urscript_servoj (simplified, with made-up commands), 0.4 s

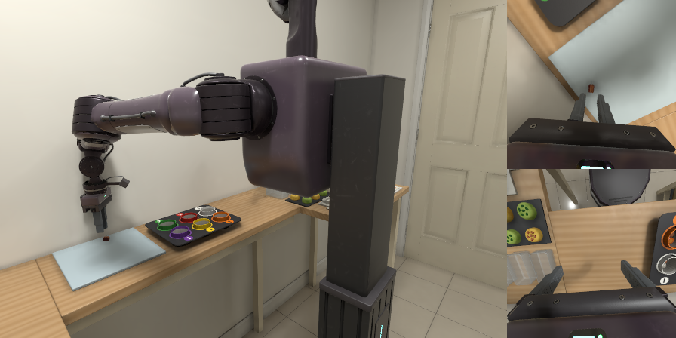R joints 113 61 -120 110 -77 7 139, 445 -299 142, 0 1 -100, 3 100 1, 110. L joints 87 27 -108 47 -74 11 161, 625 290 60, 1 0 -100, -77 64 0, 21. Torso joints 794. Base. Camera -316 565 442, 66 -71 -23, -74 -68 -2
right: servoj([1.9718, 1.0569, -2.0989, 1.9144, -1.3358, 0.1236, 2.4234])
right: rq_move(1)
left: servoj([1.5246, 0.4740, -1.8810, 0.8147, -1.2880, 0.1894, 2.8181])
left: rq_move(206)
set_torso([0.794])
set_base([0.000, 0.000, 0.0000])

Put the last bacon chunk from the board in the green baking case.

right: servoj([1.9762, 1.0527, -2.0963, 1.9093, -1.3420, 0.1311, 2.4220])
left: servoj([1.5179, 0.4442, -1.9120, 0.7717, -1.2733, 0.2194, 2.8106])
set_torso([0.791])
set_base([0.000, 0.000, 0.0001])
